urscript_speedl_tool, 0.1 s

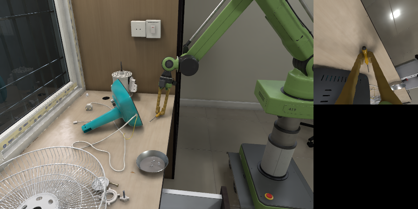R 18 582 1036, -17 94 -31, 87 0 -49, 12. Camera 606, 0 46 89, 100 0 0

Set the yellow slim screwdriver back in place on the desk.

speedl(in_tool([0.000, 0.000, 0.000, 0.00, 0.00, 0.00]), a=5)
rq_move(255)
